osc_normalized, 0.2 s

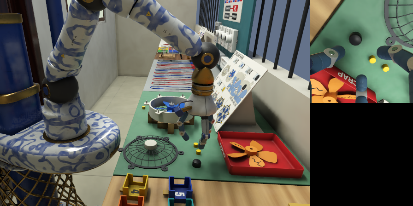R 514 54 890, 0 1 -100, -50 86 1, 51, tips 0 -34 147, 29 16 147, -28 16 147. Base. Camera 612 -569 1256, -33 87 -38, 93 36 1

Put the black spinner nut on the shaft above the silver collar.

[0.033, -0.051, -0.142, 0.000, 0.000, 0.000, 0.45, 0.000, 0.025, 0.000, -0.015, -0.009, 0.000, 0.013, -0.008, 0.000, 0.000, 0.000, 0.000]
